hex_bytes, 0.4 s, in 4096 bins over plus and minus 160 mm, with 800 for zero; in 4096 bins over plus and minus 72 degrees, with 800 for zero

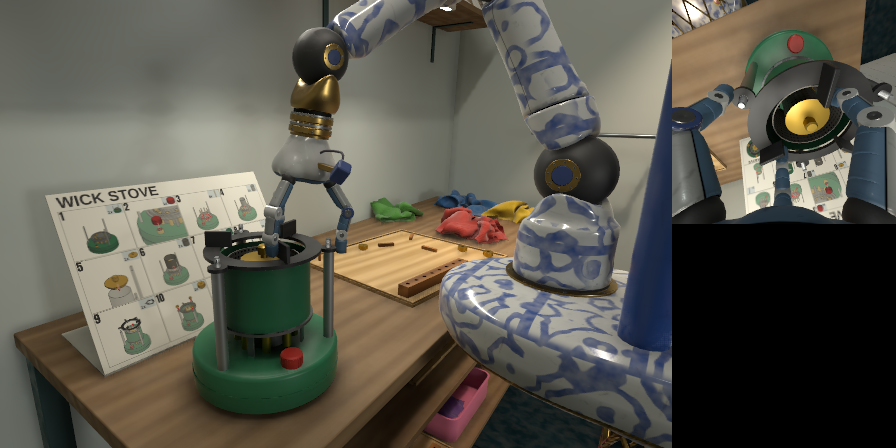R -59 175 583, -15 99 -2, -99 -15 -6, 104, tips 0 -68 146, 51 27 147, -49 25 147. Base. Camera 394, 0 25 97, 100 -1 0

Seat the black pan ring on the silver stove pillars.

8008037FF80D8018005B27F36A78008B88DB8277858AB81D800800800
